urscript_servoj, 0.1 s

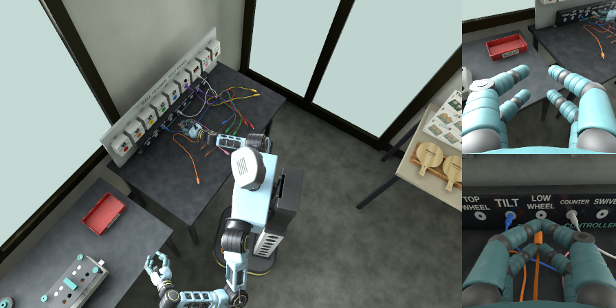R joints -17 26 6 109 -28 -30 148, 528 -435 78, 90 -36 -25, -37 -93 0, 0, tips 19 -3 130, 19 7 131, -19 6 131, -19 -10 132. L joints -19 38 48 119 104 -85 41, 402 358 255, 59 -69 -43, -76 -65 0, 22, tips 19 19 131, 19 -19 131, -19 -19 131, -19 19 131. Torso joints 663. Base. Camera 64 518 1731, 8 -45 -89, -98 -22 3
servoj([-0.3007, 0.4485, 0.1063, 1.8965, -0.4943, -0.5186, 2.5775]) # right
rq_move(255) # right
set_thumb([0.019, -0.003, 0.130]) # right
set_index([0.019, 0.007, 0.131]) # right
set_middle([-0.019, 0.006, 0.131]) # right
set_ring([-0.019, -0.010, 0.132]) # right
servoj([-0.3275, 0.6708, 0.8436, 2.0786, 1.8233, -1.4803, 0.7202]) # left
rq_move(205) # left
set_thumb([0.019, 0.019, 0.131]) # left
set_index([0.019, -0.019, 0.131]) # left
set_middle([-0.019, -0.019, 0.131]) # left
set_ring([-0.019, 0.019, 0.131]) # left
set_torso([0.663])
set_base([0.000, 0.000, 0.0000])

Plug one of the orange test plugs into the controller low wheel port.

servoj([-0.2185, 0.4552, 0.0943, 1.7817, -0.4838, -0.4743, 2.5713]) # right
set_thumb([0.019, 0.018, 0.117]) # right
set_index([0.019, -0.026, 0.108]) # right
set_middle([-0.019, -0.025, 0.109]) # right
set_ring([-0.019, 0.025, 0.108]) # right
rq_move(204) # left
set_index([0.019, -0.020, 0.131]) # left
set_ring([-0.019, 0.020, 0.131]) # left
set_base([0.000, 0.000, -0.0001])
